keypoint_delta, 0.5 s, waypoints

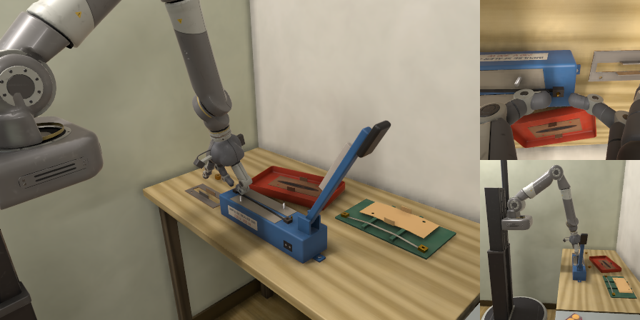R -52 507 1030, 14 98 16, -57 -5 82, 24, tips 0 -25 158, 30 122 159, 0 23 160, -30 123 159. Base. Camera 593, -3 38 93, 100 8 0

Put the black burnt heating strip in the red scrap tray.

R500513500497500504502501497t500499500i500503497m500500500r500502499 B500500500
